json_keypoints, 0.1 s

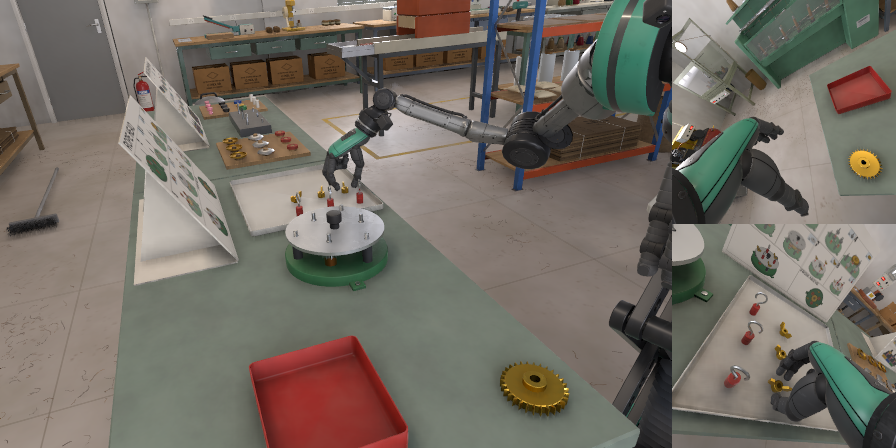R 214 -747 28, 0 -1 -100, 82 -57 1, 27, tips 15 26 124, 24 68 125, 6 68 126, -10 41 66, -21 40 59. L 461 1 264, 0 0 -100, -100 0 0, 96, tips 15 12 123, 21 -106 124, 4 -106 125, -13 -107 122, -28 -104 102. Camera 891 87 468, -54 -71 -46, -77 63 -6
{"right": {"points": [213.2, -746.4, 148.2, 194.2, -734.0, 28.1, 232.9, -760.8, 28.4], "thumb": [14.9, 25.7, 124.1], "index": [24.0, 67.5, 125.4], "middle": [6.2, 67.9, 125.7], "ring": [-9.8, 40.7, 66.0], "little": [-21.2, 39.8, 58.7]}, "left": {"points": [460.6, 0.6, 383.6, 402.5, 0.6, 263.6, 518.5, 0.7, 263.5], "thumb": [15.1, 12.0, 123.1], "index": [21.1, -105.7, 124.2], "middle": [4.0, -106.3, 125.3], "ring": [-12.5, -106.9, 121.6], "little": [-28.1, -104.4, 102.2]}}

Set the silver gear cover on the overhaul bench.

{"right": {"points": [213.4, -746.6, 176.8, 193.8, -733.7, 56.7, 233.6, -761.3, 57.0], "thumb": [15.0, 24.8, 124.1], "index": [24.0, 68.1, 125.4], "middle": [6.2, 68.5, 125.7], "ring": [-9.8, 40.7, 66.4], "little": [-21.2, 38.8, 59.7]}, "left": {"points": [460.7, 0.8, 383.6, 402.6, 0.9, 263.6, 518.6, 0.9, 263.6]}}
